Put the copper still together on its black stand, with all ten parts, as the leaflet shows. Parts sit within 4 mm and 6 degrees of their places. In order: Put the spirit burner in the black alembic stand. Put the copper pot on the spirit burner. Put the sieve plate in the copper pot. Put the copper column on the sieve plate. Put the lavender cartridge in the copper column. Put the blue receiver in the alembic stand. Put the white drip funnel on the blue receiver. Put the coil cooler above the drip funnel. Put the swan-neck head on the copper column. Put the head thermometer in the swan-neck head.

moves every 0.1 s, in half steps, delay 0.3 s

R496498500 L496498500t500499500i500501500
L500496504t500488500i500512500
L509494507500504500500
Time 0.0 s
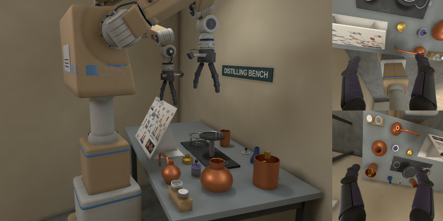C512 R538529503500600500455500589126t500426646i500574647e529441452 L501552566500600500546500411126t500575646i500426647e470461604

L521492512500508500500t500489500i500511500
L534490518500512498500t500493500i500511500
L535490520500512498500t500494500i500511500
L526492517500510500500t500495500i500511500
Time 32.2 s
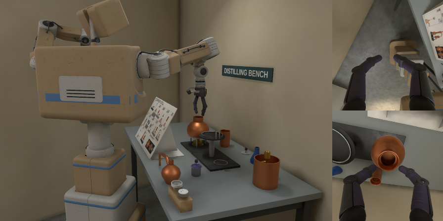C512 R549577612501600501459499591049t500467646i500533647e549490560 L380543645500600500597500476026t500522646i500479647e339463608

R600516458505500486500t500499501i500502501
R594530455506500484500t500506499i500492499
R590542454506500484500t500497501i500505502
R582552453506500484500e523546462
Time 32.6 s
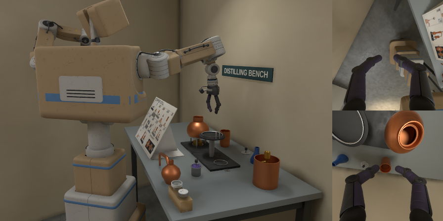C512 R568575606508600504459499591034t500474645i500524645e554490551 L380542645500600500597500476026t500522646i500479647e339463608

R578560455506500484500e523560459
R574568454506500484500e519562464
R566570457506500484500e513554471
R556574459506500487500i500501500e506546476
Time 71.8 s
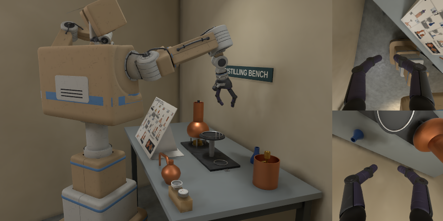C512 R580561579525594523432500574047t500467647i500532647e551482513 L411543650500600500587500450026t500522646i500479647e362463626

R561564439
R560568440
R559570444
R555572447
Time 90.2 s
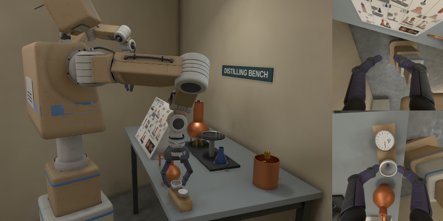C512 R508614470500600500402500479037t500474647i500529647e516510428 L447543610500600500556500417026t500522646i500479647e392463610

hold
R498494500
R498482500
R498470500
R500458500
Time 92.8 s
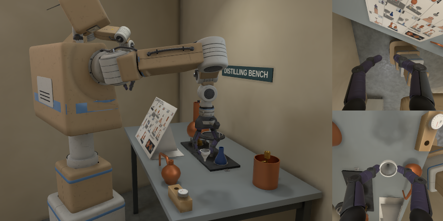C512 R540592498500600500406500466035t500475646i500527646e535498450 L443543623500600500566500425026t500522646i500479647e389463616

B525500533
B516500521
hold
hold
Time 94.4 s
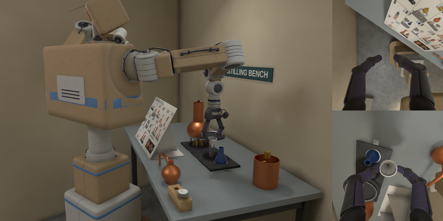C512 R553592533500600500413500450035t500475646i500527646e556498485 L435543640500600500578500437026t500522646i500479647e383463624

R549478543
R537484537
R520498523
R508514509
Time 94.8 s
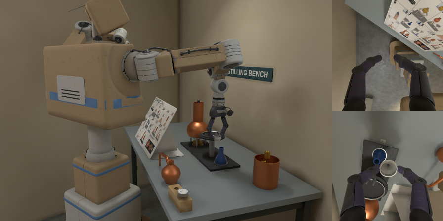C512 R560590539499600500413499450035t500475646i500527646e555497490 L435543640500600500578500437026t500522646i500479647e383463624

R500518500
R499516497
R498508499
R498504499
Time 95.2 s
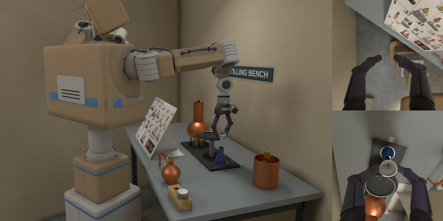C512 R565589544500600500413500450035t500475646i500527646e554497496 L435543640500600500578500437026t500522646i500479647e383463624

R498502499
R496502499
hold
hold
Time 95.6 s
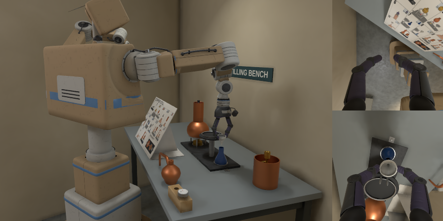C512 R566592545500600500413500450035t500475646i500527646e554499497 L435543640500600500578500437026t500522646i500479647e383463624

R499496497
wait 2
R498502499
R498506499
R499508497
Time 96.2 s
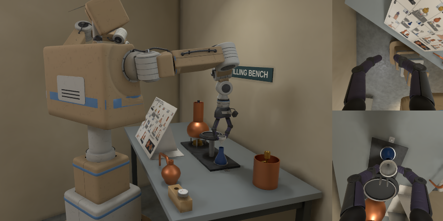C512 R566593544500600500413500450035t500475646i500527646e554499497 L435543640500600500578500437026t500522646i500479647e383463624

R499508497
R498508499
R496508499
R496508499
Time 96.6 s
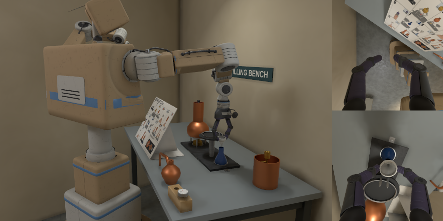C512 R566594545500600500413500450035t500475646i500527646e554500497 L435543640500600500578500437026t500522646i500479647e383463624

R498508499
R498508499
R499508497
R499508497
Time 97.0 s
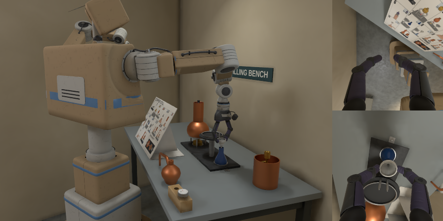C512 R566597544500600500413500450035t500475646i500527646e554501498 L435543640500600500578500437026t500522646i500479647e383463624

R498508499
R496508499
R498508499
R498508499
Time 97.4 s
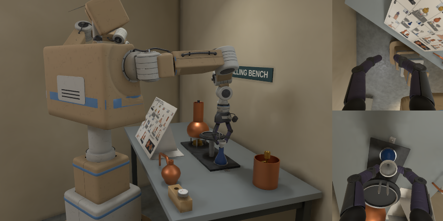C512 R566599544500600500413500450035t500475646i500527646e554503498 L435543640500600500578500437026t500522646i500479647e383463624

R498508499
hold
R498496499
R499496497
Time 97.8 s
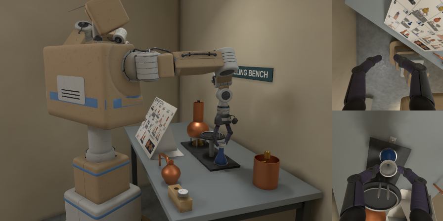C512 R566601545500600500413500450035t500475646i500527646e554504499 L435543640500600500578500437026t500522646i500479647e383463624

hold
R497498497
hold
hold
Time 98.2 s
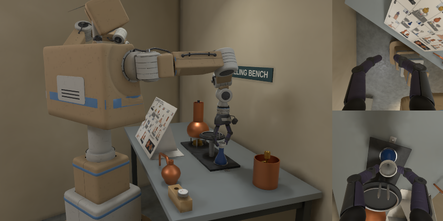C512 R566601545500600500413500450035t500475646i500527646e554504499 L435543640500600500578500437026t500522646i500479647e383463624

R497496497t500506499i500491498
R497494497t500502500i500497500
R498484499t500499500i500501500
R498468499t500497500i500503500
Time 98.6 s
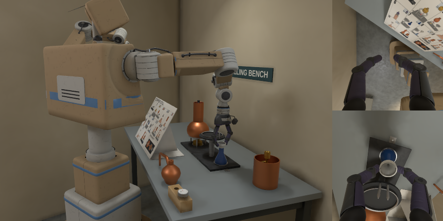C512 R566601545500600500413500450035t500475646i500527646e554504499 L435543640500600500578500437026t500522646i500479647e383463624

R504442495500492500500t500494500i500505500
R510422488500482500500t500480500i500518500
R522414476500472500500t500471499i500528500
R533420462500466500500t500466499i500536500
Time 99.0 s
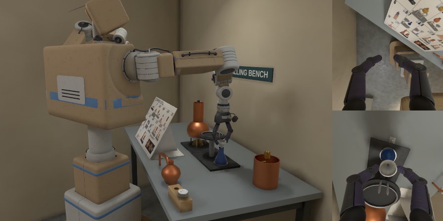C512 R566599545500600500413500450039t500473646i500529646e554503498 L435543640500600500578500437026t500522646i500479647e383463624

R540434452500462500500t500476500
R541446448498462499500
R543456444498462499500
R541464442498462499500t500497500
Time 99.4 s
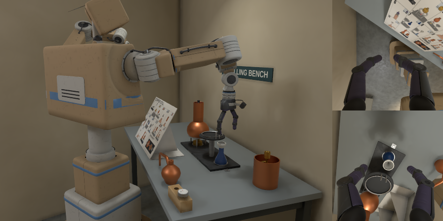C512 R572581539500600501426500433106t500438646i500561647e555493492 L435543640500600500578500437026t500522646i500479647e383463624

R540472439500462500500
R540478439500462500500t500499500
R541484437498462499500
R539490437499464497500e497490482
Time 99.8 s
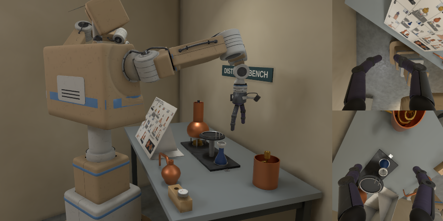C512 R581573528500600500446500416124t500429646i500570647e555489484 L435543640500600500578500437026t500522646i500479647e383463624

R537496436499462497500
R538504432498462499500
R538518432500462500500
R536532432501462498500e507528483
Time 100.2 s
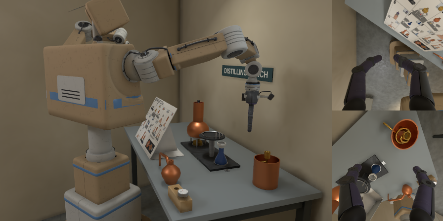C512 R590571515500600500470500404124t500429646i500570647e554487477 L435543640500600500578500437026t500522646i500479647e383463624

R529550440501464498500e511546487
R522564450499468497500e511556493
R512570468498474499500e510554501
R505560485501482498500e505544504
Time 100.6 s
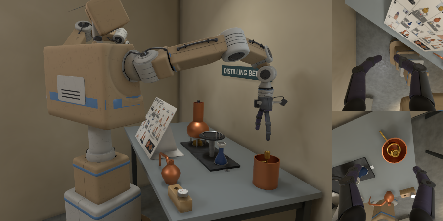C512 R598576501500600501497501400124t500429646i500570647e555489472 L435542640500600500578500437026t500522646i500479647e383463624

R499542496501490498500e505530506
R496524499
R496510501
R496506501
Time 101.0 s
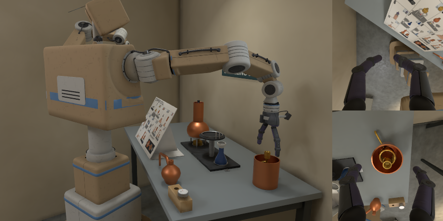C512 R601590496500600500514500401124t500429646i500570647e556499471 L435543640500600500578500437026t500522646i500479647e383463624

hold
R496500499
hold
hold
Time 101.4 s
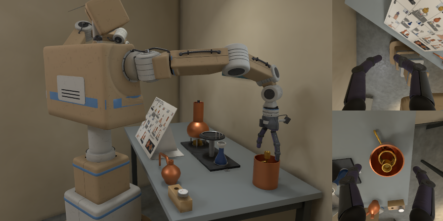C512 R601593496500600500514500401124t500429646i500570647e557502471 L435543640500600500578500437026t500522646i500479647e383463624

hold
hold
hold
R496496501
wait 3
R496506501t500505500i500495500
R496520501
R496534501i500495500
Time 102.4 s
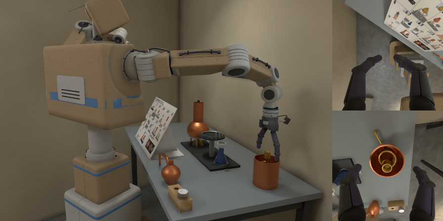C512 R601593496500600500514500401124t500429646i500570647e557502471 L435543640500600500578500437026t500522646i500479647e383463624

R497540501t500503500i500496500e503536516
R497540501i500495500e503534518
R496538501t500502500
R496530501t500503500i500496500
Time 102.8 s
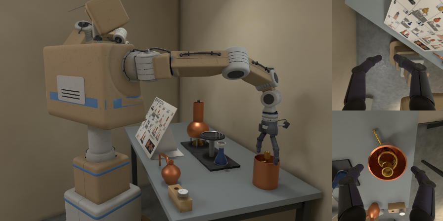C512 R601599496500600500514500401113t500434647i500564647e557504472 L435543640500600500578500437026t500522646i500479647e383463624

R496522499i500495500
R497510501t500503499
Rt500503499i500495500
Rt500503500i500495500
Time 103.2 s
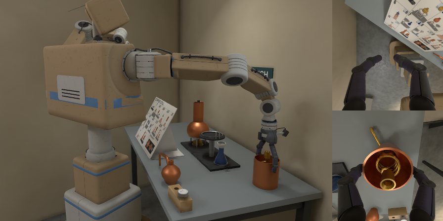C512 R601607496500600500514500401104t500438647i500559647e557510475 L435543640500600500578500437026t500522646i500479647e383463624

R496496499t500504500i500501500
Rt500504500i500501500
Rt500504500
Rt500507501i500486501
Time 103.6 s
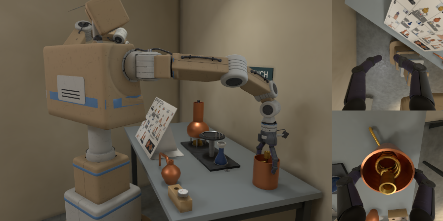C512 R601608496500600500514500401097t500442646i500555646e557511475 L435543640500600500578500437026t500522646i500479647e383463624

Rt500516501i500471499
Rt500525500i500460496
Rt500525499
R496488501500502500500t500527498i500461495
R496474501
R493448508500510500500
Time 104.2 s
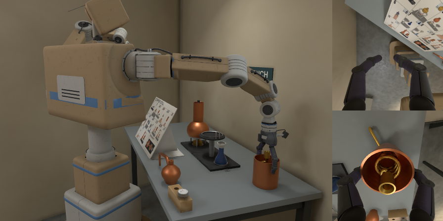C512 R601608496500600500514500401092t500445646i500553647e557511475 L435543640500600500578500437026t500522646i500479647e383463624

R485422521500522500500
R477406533500530500500
R472404544500536500500
R469416547500540500500
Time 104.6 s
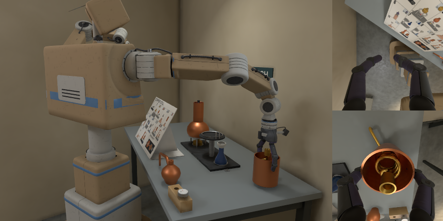C512 R601604497500600500511500401091t500445646i500554647e557509474 L436543640500600500578500437026t500522646i500479647e383463624

R468424549500540500500
R470430549499540502500e497458530
R470434549499540502500e495452536
R469438547500540500500e493452536
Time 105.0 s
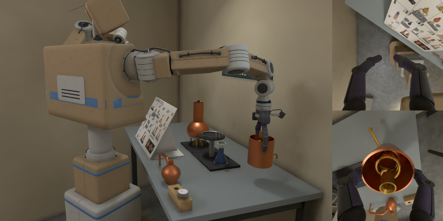C512 R596586505501600500487500401091t500445646i500554647e557501472 L435543640500600500578500438026t500522646i500479647e383463624

R469442547500540500500e491458535
R469444547500538500500e490460539
R469446547500538500500e487458540
R468448549500540500500e485458541
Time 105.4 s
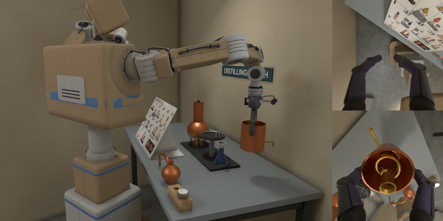C512 R591574515500600500459500409091t500445646i500554647e556492476 L435543640500600500578500437026t500522646i500479647e383463624

R469452547500540500500e484464543
R465454550500540500500e483466547
R465456552500540500500e483470549
R464456554500540500500e480472550
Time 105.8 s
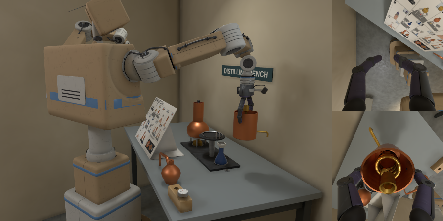C512 R585565524500600500438500421091t500445646i500554647e553483482 L435543640500600500578500437026t500522646i500479647e383463624

R464460554502540501500e478472552
R464464556502540501500e474474555
R461466557500540500500e474480557
R461472559500540500500e473486561
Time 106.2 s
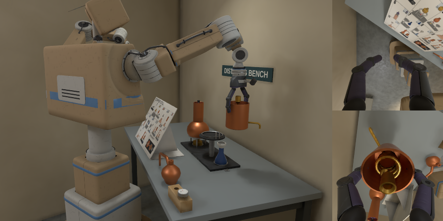C512 R578555535501600500416500445091t500445646i500554647e549477490 L435543640500600500578500437026t500522646i500479647e383463624

R457478564500540500500e470490564
R456490566500538500500e471500564
R453502569500538500500e471508564
R454524565502540501500e476518562
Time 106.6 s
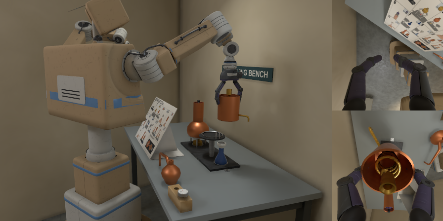C512 R571549548500600500404500472091t500445646i500554647e544472500 L435543640500600500578500437026t500522646i500479647e383463624

R458548560502540501500e486536557
R467566544502536501500e499548544
R479576527500530500500e507554532
R489568509500520500500e509546519
